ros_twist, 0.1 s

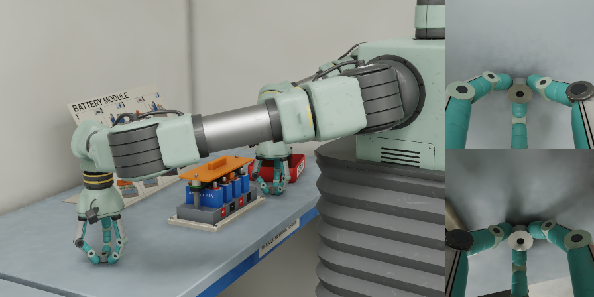R 530 -235 877, 0 0 -100, -67 -74 0, 21, tips 0 -18 146, 17 9 146, -16 9 146. L 559 341 875, -1 0 -100, 37 93 -1, 21, tips 0 18 146, 16 -9 145, -16 -10 145. Base. Camera -409 1163 1392, 60 -76 -23, -79 -62 -2

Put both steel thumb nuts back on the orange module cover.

right_twist: {linear: {x: 0.003, y: -0.003, z: 0.095}, angular: {x: 0.00, y: 0.01, z: 0.22}}
right_gripper: {position: 0.006}
right_thumb: {thumb_x: 0.000, thumb_y: 0.000, thumb_z: 0.000}
right_index: {index_x: 0.000, index_y: 0.000, index_z: 0.000}
right_middle: {middle_x: 0.000, middle_y: 0.000, middle_z: 0.000}
left_twist: {linear: {x: -0.001, y: -0.014, z: 0.096}, angular: {x: 0.00, y: 0.01, z: 0.04}}
left_gripper: {position: 0.006}
left_thumb: {thumb_x: 0.000, thumb_y: 0.000, thumb_z: 0.000}
left_index: {index_x: 0.000, index_y: 0.000, index_z: 0.000}
left_middle: {middle_x: 0.000, middle_y: 0.000, middle_z: 0.000}
cmd_vel: {linear: {x: 0.000, y: 0.000}, angular: {z: 0.00}}
